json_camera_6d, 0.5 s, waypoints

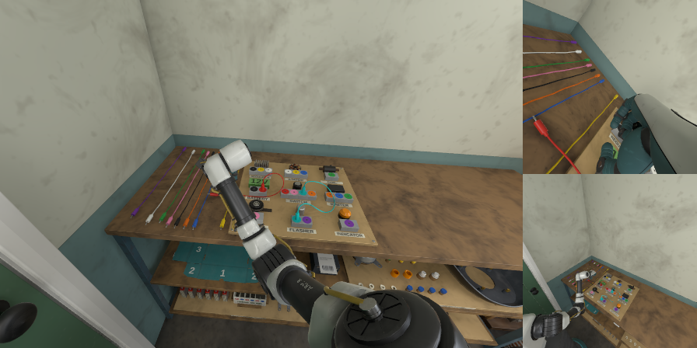R -106 -3 761, 1 63 77, -24 -75 62, 12, tips 17 28 107, 17 67 108, 6 44 74, -10 40 66, -21 39 60. Base. Head -41 34. Camera 561, 4 -80 -60
{"arm": {"position": [-0.106, -0.003, 0.761], "rotation": [-0.972, 0.188, -0.145, -0.237, -0.751, 0.616], "gripper": 0.012, "thumb": [0.017, 0.028, 0.107], "index": [0.017, 0.067, 0.108], "middle": [0.006, 0.044, 0.074], "ring": [-0.010, 0.040, 0.066], "little": [-0.021, 0.039, 0.060]}, "base": [0.000, 0.000, 0.000], "head": [-0.712, 0.588]}

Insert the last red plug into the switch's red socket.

{"arm": {"position": [-0.169, 0.058, 0.803], "rotation": [-0.923, -0.364, -0.128, 0.135, -0.616, 0.776], "gripper": 0.012, "thumb": [0.017, 0.028, 0.107], "index": [0.017, 0.066, 0.108], "middle": [0.006, 0.044, 0.075], "ring": [-0.010, 0.040, 0.067], "little": [-0.021, 0.039, 0.060]}, "base": [0.000, 0.000, 0.000], "head": [-0.712, 0.588]}
